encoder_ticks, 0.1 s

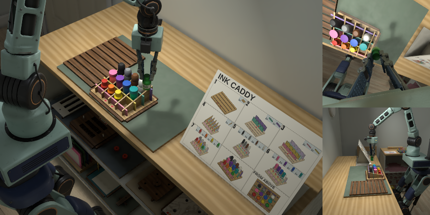R joints -29 21 -43 115 18 51 -64, 449 -59 1000, 1 0 -100, 64 -77 1, 21. Torso joints 370. Base. Camera -274 -828 1910, 51 48 -71, 72 -69 5
1721,2282,1556,3354,2257,2624,1322,21,370,0,0,2048

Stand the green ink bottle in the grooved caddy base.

1633,2197,1536,3416,2185,2628,1423,0,370,0,0,2048
